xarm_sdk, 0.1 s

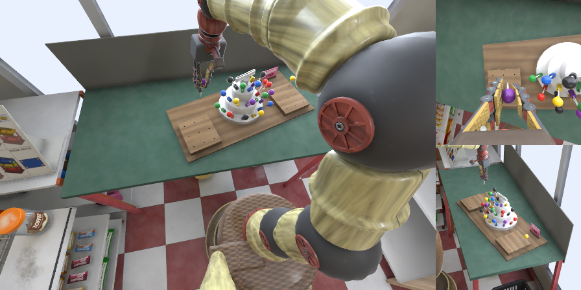R 542 187 256, 10 18 -98, 31 -94 -15, 21. Camera 39 186 717, 47 -5 -88, -11 -99 0
arm.set_servo_cartesian([542.4, 186.7, 255.8, -171.5, -8.5, 16.7])
arm.set_gripper_position(133)

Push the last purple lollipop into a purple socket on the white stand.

arm.set_servo_cartesian([549.0, 140.6, 287.3, -169.1, -10.6, 15.8])
arm.set_gripper_position(71)
